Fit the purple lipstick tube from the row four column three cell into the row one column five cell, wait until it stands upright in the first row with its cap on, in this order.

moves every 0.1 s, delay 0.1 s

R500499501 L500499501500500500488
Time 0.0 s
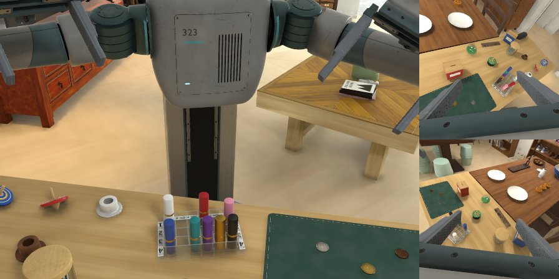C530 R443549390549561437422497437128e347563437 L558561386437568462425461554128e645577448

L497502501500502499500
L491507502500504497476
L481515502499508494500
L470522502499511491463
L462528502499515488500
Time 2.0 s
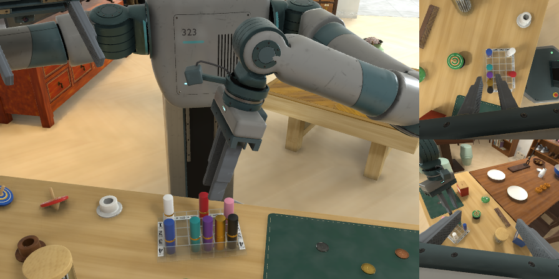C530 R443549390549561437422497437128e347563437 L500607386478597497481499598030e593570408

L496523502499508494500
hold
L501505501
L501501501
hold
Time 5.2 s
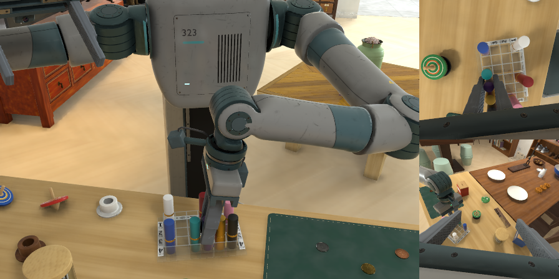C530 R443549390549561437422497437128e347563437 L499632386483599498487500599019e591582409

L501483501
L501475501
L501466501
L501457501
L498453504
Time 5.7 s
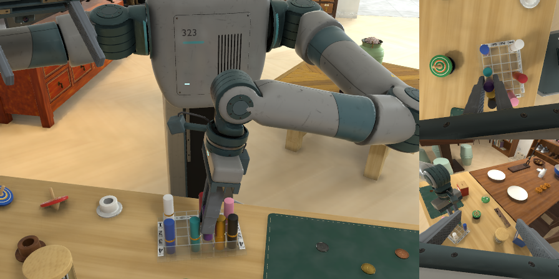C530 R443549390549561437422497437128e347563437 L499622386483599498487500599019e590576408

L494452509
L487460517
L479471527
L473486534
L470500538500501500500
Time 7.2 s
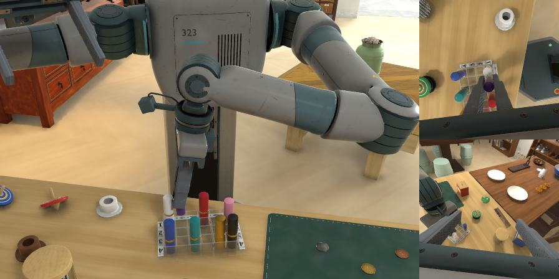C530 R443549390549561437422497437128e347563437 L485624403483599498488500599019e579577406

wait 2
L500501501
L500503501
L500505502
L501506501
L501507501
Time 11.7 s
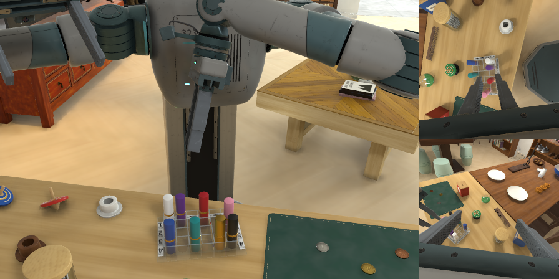C530 R443549390549561437422497437128e347563437 L492597411481594472483525595030e584551406

hold
hold
hold
hold
hold
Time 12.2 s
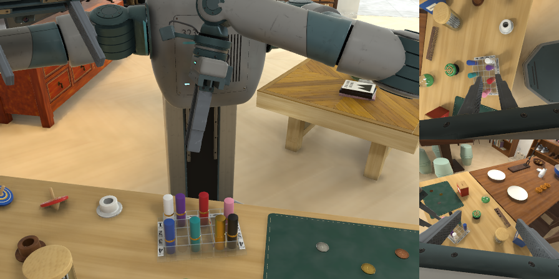C530 R443549390549561437422497437128e347563437 L492597411481594472483525595030e584551406

hold
hold
hold
hold
hold
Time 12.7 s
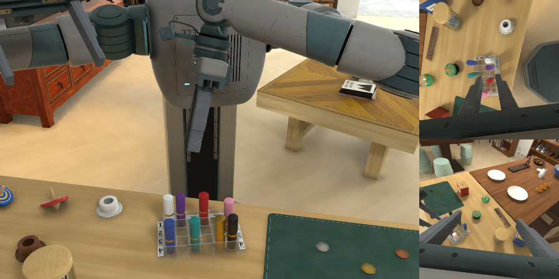C530 R443549390549561437422497437128e347563437 L492597411481594472483525595030e584551406

hold
hold
hold
hold
hold
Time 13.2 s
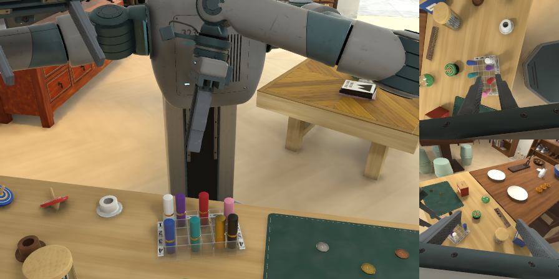C530 R443549390549561437422497437128e347563437 L492597411481594472483525595030e584551406

done
